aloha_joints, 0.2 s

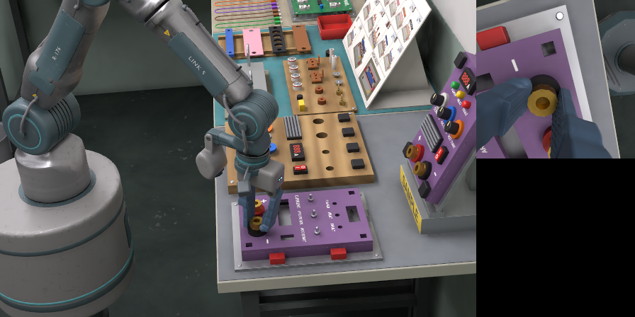R joints 44 27 111 1 47 -85, 379 -331 860, -6 6 -100, -65 76 9, 25. Torso joints 87. Base. Camera 1 -1546 1827, 24 81 -54, 94 -33 -7
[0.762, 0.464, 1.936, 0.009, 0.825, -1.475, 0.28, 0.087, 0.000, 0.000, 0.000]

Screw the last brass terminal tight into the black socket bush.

[0.775, 0.461, 1.943, 0.073, 0.800, -1.028, 0.16, 0.087, 0.000, 0.000, 0.000]
